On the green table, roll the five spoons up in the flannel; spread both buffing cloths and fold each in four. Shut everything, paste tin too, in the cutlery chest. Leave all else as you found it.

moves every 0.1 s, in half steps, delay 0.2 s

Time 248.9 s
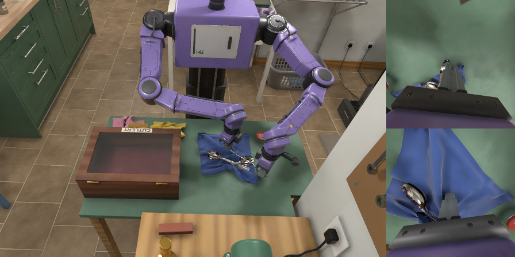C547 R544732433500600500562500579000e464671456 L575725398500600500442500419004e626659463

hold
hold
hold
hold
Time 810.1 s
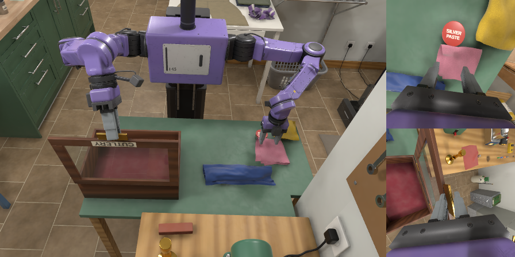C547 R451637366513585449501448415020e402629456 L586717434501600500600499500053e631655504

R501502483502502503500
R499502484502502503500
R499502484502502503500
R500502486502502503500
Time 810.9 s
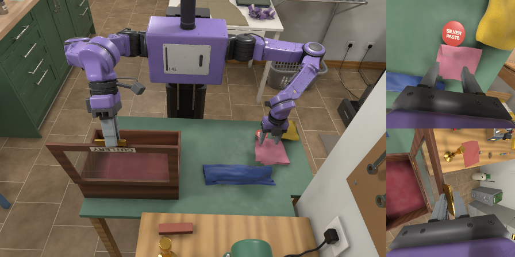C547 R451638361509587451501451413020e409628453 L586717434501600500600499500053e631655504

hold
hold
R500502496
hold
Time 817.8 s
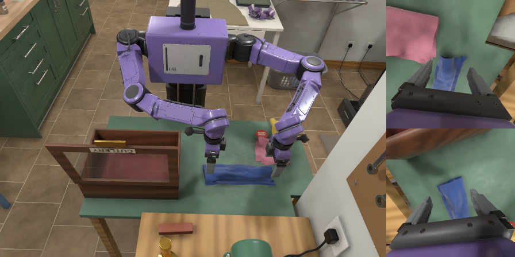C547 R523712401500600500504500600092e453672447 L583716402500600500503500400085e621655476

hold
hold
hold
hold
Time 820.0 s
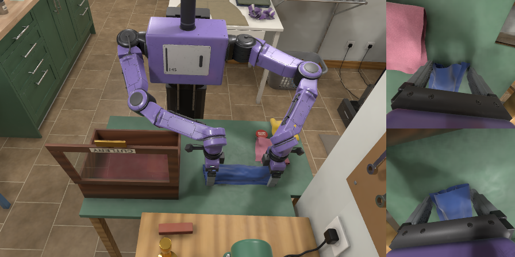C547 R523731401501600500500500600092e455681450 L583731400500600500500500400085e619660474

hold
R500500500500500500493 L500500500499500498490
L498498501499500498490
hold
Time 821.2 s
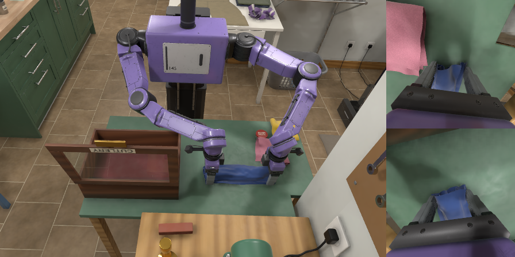C547 R523731401501600500500500600074e455680450 L583731400501600500500500400067e619660474

R500500500500500500490 L501500502500500500490
L499500503500500500490
R501500502 L499500503500500500503
hold
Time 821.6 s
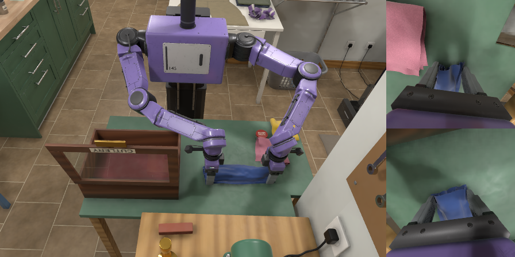C547 R523731401501600500500500600075e455680450 L583731400500600500500500400057e619660474

hold
hold
R500500500500500500490 L500500500500500500490
L500500500500500500490
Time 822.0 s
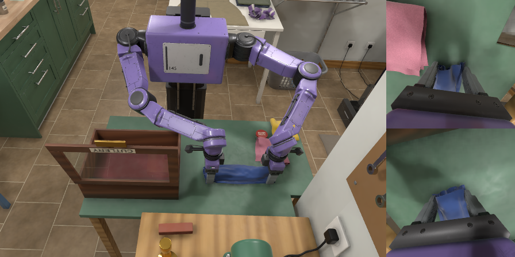C547 R523731401501600500500500600065e455680450 L583731401501600500500500400060e619660474

L501500502500500500490
hold
L501500502500500500510
hold
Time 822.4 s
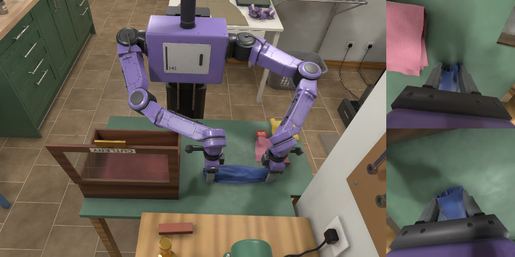C547 R523731401501600500500500600055e455680450 L583731401500600500500500400042e619660475

hold
hold
R498500501
hold
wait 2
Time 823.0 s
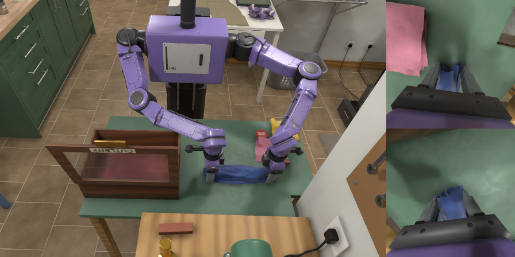C547 R523731401501600500500500600055e455680450 L583731401500600500500500400052e619660475

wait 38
R500498500500500500490 L498498501500500500490
R500498500500500500490
hold
hold
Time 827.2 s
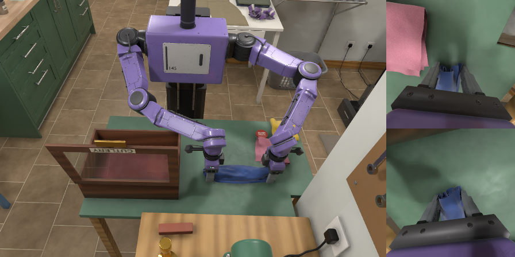C547 R523731401501600500500500600045e455680450 L583731401500600500500500400041e619660475

R501500502500500500490 L500500500500500500490
R499500503500500500490 L500500500500500500490
hold
L499500503
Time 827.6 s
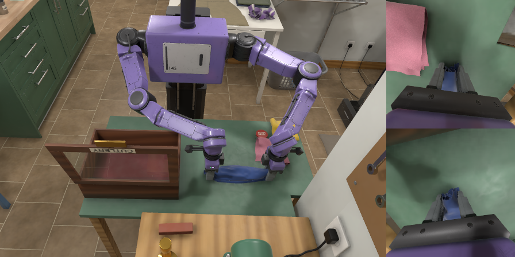C547 R523731401500600500500500600035e455680450 L583731401500600500500500400032e619660475

hold
R500500500500500500490 L499500503500500500492
R500500500500500500490
R500500500500500500503
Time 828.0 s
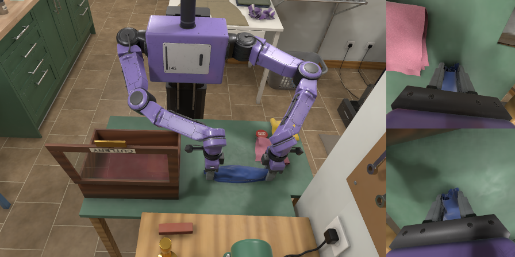C547 R523731401500600500500500600025e455680450 L583731401500600500500500400024e620660475

hold
R500500500500500500490 L500500500500500500490
L500500500500500500490
L500500500500500500503
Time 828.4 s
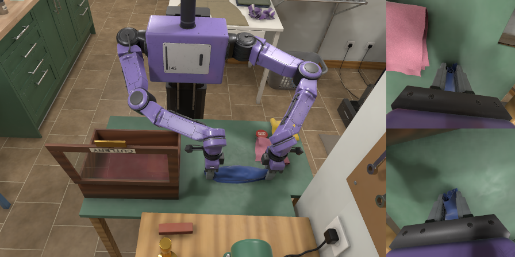C547 R523731401500600500500500600028e455680450 L583731401500600500500500400014e620660475

hold
R498500501500500500491 L498500501500500500491
L499500503
R498500501
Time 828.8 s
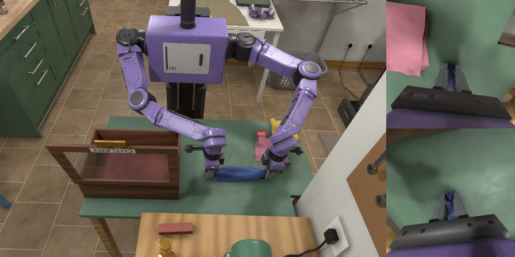C547 R523731401500600500500500600009e455680450 L583731401500600500500500400017e620660475

hold
hold
R500500500500500500495
hold
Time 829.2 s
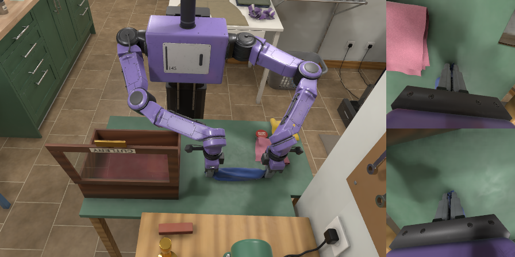C547 R523731401501600500500500600009e454680450 L583731401500600500500500400008e620660475

hold
hold
hold
hold
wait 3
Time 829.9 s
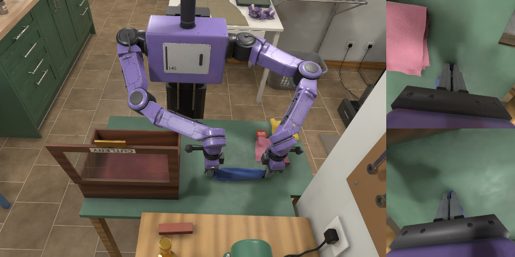C547 R523731401501600500500500600006e454680450 L583731401500600500500500400008e620660475

hold
hold
hold
hold
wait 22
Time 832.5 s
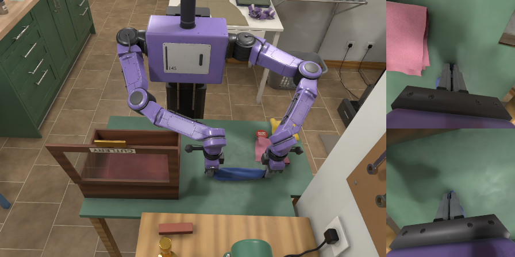C547 R523731401501600500500500600006e454680450 L583731401500600500500500400008e620660475

hold
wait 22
R499496503 L501496502
R499490503 L501490502
R499482503 L501482502
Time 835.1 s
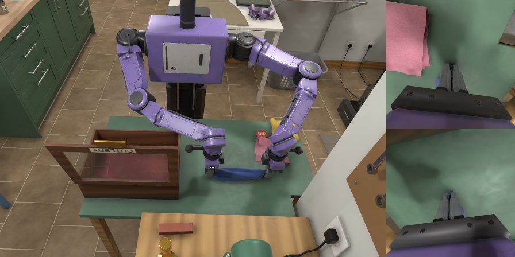C547 R523731401501600500500500600006e454680450 L583731401500600500500500400008e620660475

R500474500499500503500 L501474502
R500468500e504492495 L501468502
R500464500 L501466502
R501462502 L500464500
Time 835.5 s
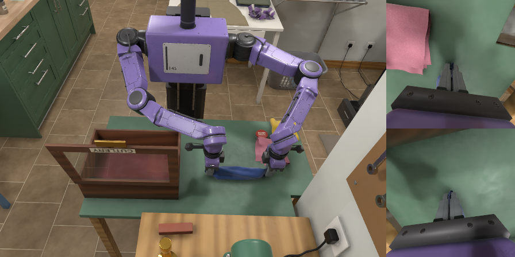C547 R523728401500600500500500600006e454678449 L583728402500600500500500400007e620659476

R500460500 L498462501501498502495
R498462501 L498462501
R498464501 L498462501
R498464501 L498462501500500500500
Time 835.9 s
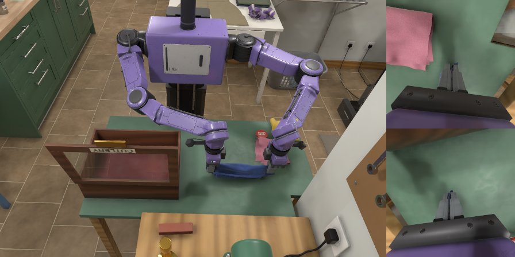C547 R523722402499600500500500600006e454676448 L583722402500600500501500400006e621658476

R498462501e501488497 L498462501
R498464501 L498464501
R498464501 L498464501
R498466501 L498466501
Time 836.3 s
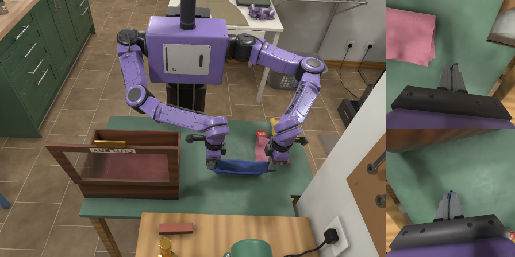C547 R523716402499600500500500600006e454674448 L583716402500600500501500400006e621656477

R498468501 L498468501
R498474501 L498474501
R498480501 L498480501
L498488501
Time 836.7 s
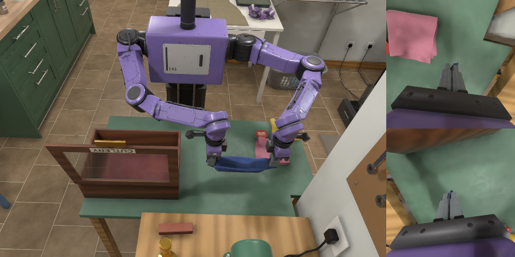C547 R523711402499600500500500600006e454671447 L583711402500600500501500400006e621654477

hold
hold
hold
L500498500
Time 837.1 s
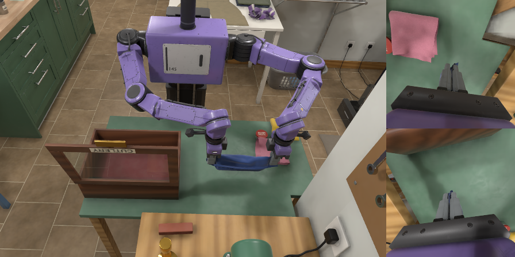C547 R523710402499600500500500600006e454671447 L582710402500600500501500400006e621653477

hold
hold
L498496501
hold
R498498501
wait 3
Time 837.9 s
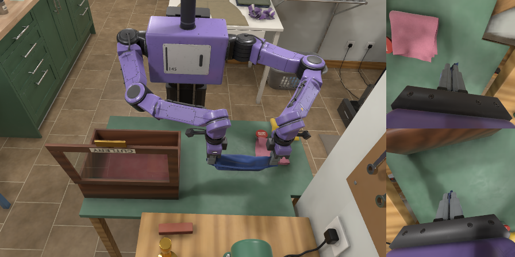C547 R523710402499600500500500600006e454671447 L582710402500600500501500400006e621653477

hold
hold
hold
hold
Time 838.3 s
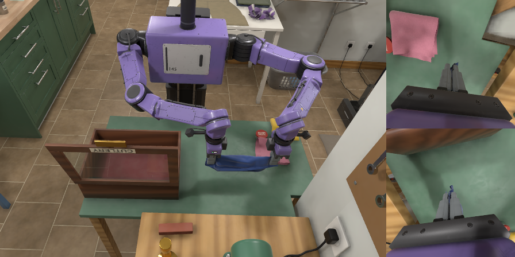C547 R523710402499600500500500600006e454671447 L582710402500600500501500400006e621653477

hold
hold
hold
hold
R498488501 L498488501
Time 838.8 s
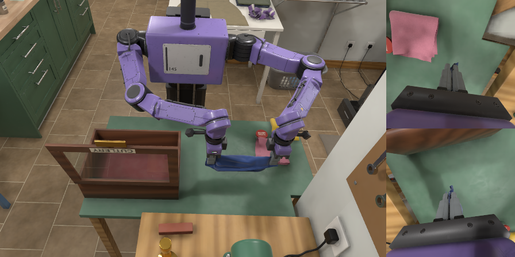C547 R523710402499600500500500600006e454671447 L582710402500600500501500400006e621653477

R496474500 L497474502
R491454501e492482495 L491454501
R484440501502498499500e488476493 L487442501
R479432501 L479434501
R473434498 L475436502
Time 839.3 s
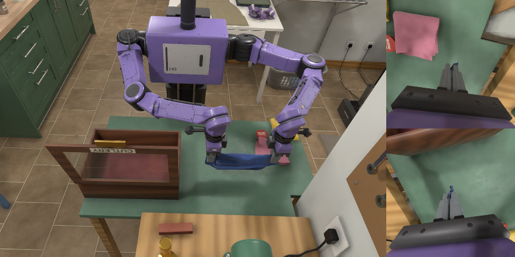C547 R522704402499600500500500600006e453668446 L581704402500600500501500400006e621651476

R468442499e466458488 L469442500500502500500
R464452499e462462489 L465452501
R456462502 L458460501
R449466502 L449466502
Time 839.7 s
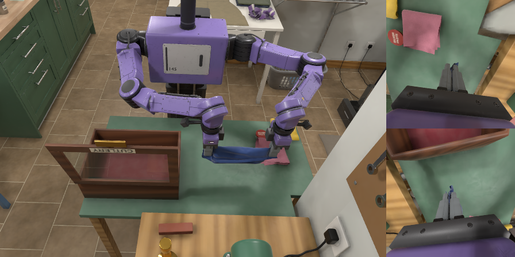C547 R517695402500600500499500600006e448662444 L577695402500600500501500400006e619648474

R439472501 L439472501
R432474501 L432474501e475490468
R426478500 L427478501
R422480500 L423480502
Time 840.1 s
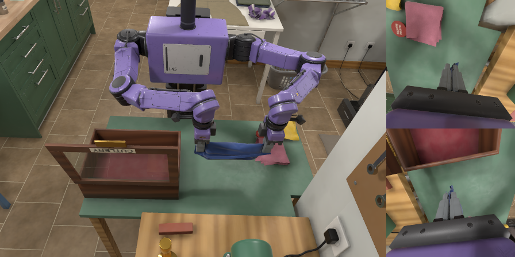C547 R509690402500600500499500600006e439659443 L568690402500600500500500400006e616645470

R422484500 L423486502
R422488500 L423488502500500500500
R425492501500500500500 L423492502
R427496501 L425494501
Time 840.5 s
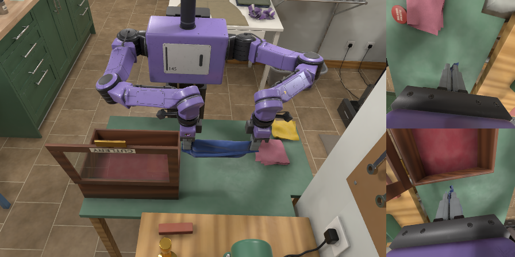C547 R496688401500600500499500600006e428657443 L556688402500600500500500400006e611643465

R427498501 L426498500e463494469
R427500501500500500500 L429498500e461494468
R426500500 L429498500498500501500e462498470
R428498498 L429498500
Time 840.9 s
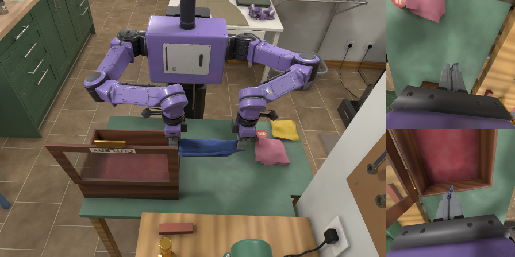C547 R485687401500600500499500600006e417657445 L545687402500600500500500400006e605641460

R428498498 L426498500
R426498500498500501500 L426500500497500499500
R426500500 L426500500
R426500500e448510526 L429498500e452496473
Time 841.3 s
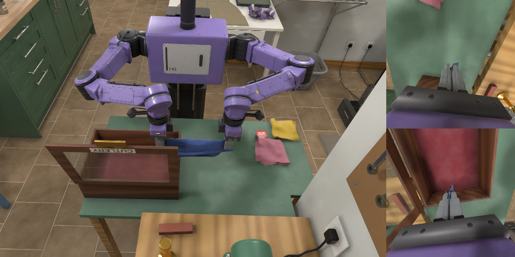C547 R474687401500600499499501600006e408658448 L533687402500600499500499400006e598640455

R426500500 L427498501498500501500
R428498498 L428498498
R428498498498500501500 L426500500498500501500
R428498498e449494532 L428498498
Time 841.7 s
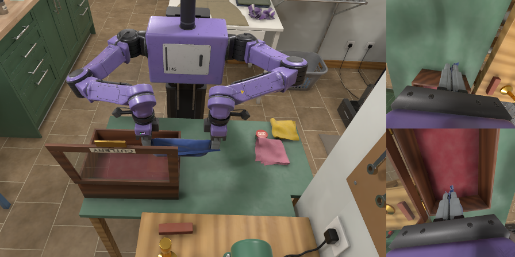C547 R462687401500600499499501600006e400659452 L522687402500600499500499400006e590639450

R428500498e450496534 L428498498
R428498498 L428498498498500501500
R428500498500500500500 L429500500e444502483
R430498497 L431500499497500502500e445502485
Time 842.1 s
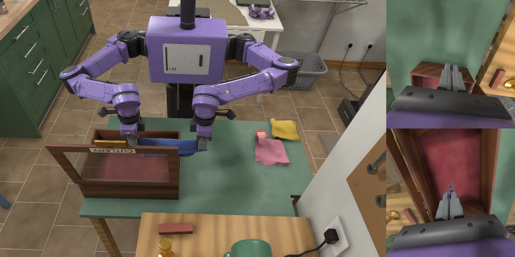C547 R451687400500600498499502600006e393659457 L510687401501600498500498400006e581637447

R430500497 L431500499e441502485
R430498497497500499500 L430498497e440500488
R427504497 L427502497496500500500e433504488
R424510496496500500500 L424508496
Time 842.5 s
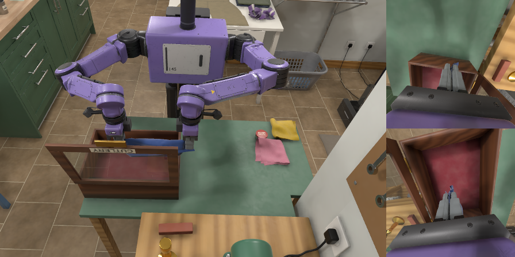C547 R439687400500600498499502600006e387659461 L499687401500600497500497400006e571638445

R423518495496500500500 L423518495496500500500
R425524493496500500500e467508538 L425524493496500500500
R436530493496500500500e470506535 L436532493494500502500
R451534493496500500500 L452536492
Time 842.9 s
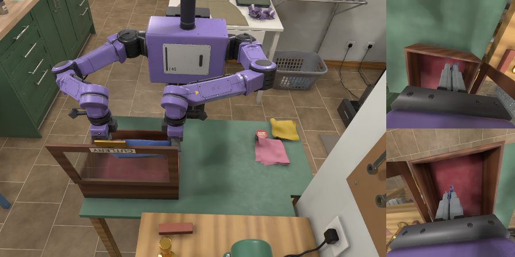C547 R427690399501600495499505600006e382661467 L487689400500600496500496400006e560639443

R468540494494500502500 L470542493494500502500
R481546493494500502500 L484548494493500500500
R490556495494500502500 L491556494e495532496
R494564494493500500500 L494562494493500500500
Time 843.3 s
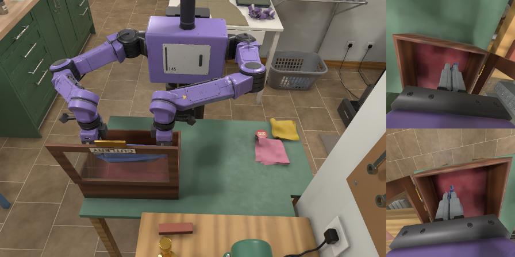C547 R421696398500600493499507600006e379663471 L480696399500600493500493400006e554642443

R495566496e495536518 L495568496
R497564495494500499500 L495566496494500502500
R498556497496500500500 L498558497
R499544498 L499544498
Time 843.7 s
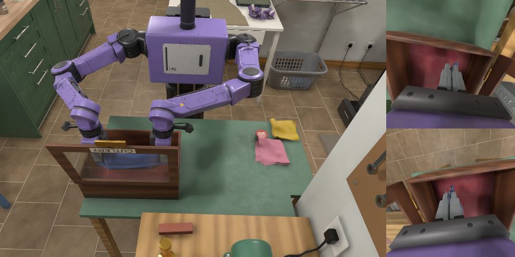C547 R420706397500599490499510599006e378668473 L479706398500599490501490401006e554647442

R500528500 L502528499
hold
L501504502
hold
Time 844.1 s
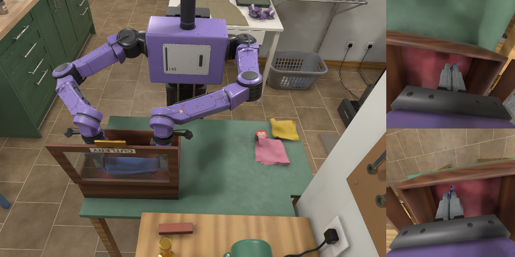C547 R420712396500599489499511599006e378670474 L479712397500599488500488401006e554650442

hold
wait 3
R500502500499500498500 L500500500497500499500
R502506499 L500506500
R502510499497500499500 L500510500
